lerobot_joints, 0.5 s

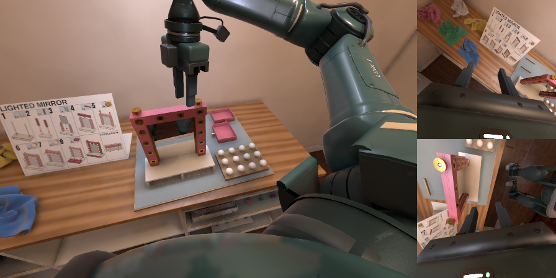R joints 110 50 -86 104 111 -101 -36, 423 -205 406, -1 10 -99, -100 -5 1, 40. L joints 86 57 -44 123 69 -108 56, 460 272 492, 70 6 -71, 9 -100 0, 54. Torso joints 437. Base. Head -35 44. Camera 97 -47 609, 59 -41 -70, -57 -82 0
{"right_j1.pos": 110.0, "right_j2.pos": 50.4, "right_j3.pos": -86.0, "right_j4.pos": 103.8, "right_j5.pos": 111.5, "right_j6.pos": -100.9, "right_j7.pos": -35.9, "right_grip.pos": 37, "left_j1.pos": 86.2, "left_j2.pos": 57.0, "left_j3.pos": -43.6, "left_j4.pos": 123.2, "left_j5.pos": 68.8, "left_j6.pos": -108.0, "left_j7.pos": 56.3, "left_grip.pos": 49, "t1.pos": 437.4, "forward.pos": 0.0, "left.pos": 0.0, "turn_left.pos": 0.0, "pan.pos": -35.0, "tilt.pos": 44.1}

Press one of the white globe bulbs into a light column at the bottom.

{"right_j1.pos": 111.9, "right_j2.pos": 50.8, "right_j3.pos": -86.6, "right_j4.pos": 107.6, "right_j5.pos": 115.0, "right_j6.pos": -100.1, "right_j7.pos": -68.7, "right_grip.pos": 37, "left_j1.pos": 86.1, "left_j2.pos": 57.0, "left_j3.pos": -43.6, "left_j4.pos": 123.2, "left_j5.pos": 68.8, "left_j6.pos": -107.9, "left_j7.pos": 56.3, "left_grip.pos": 49, "t1.pos": 437.4, "forward.pos": -0.1, "left.pos": 0.0, "turn_left.pos": 0.0, "pan.pos": -35.0, "tilt.pos": 44.1}
